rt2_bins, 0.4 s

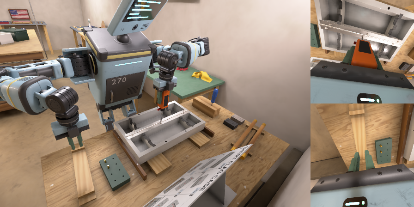R 410 -381 159, 1 0 -100, 0 100 0, 17. L 418 46 234, 1 0 -100, 0 100 0, 42. Base. Camera 918 -407 643, -66 53 -54, 59 80 6

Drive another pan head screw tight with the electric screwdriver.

0 128 128 128 128 128 128 216 128 128 125 128 128 128 181 128 128 128
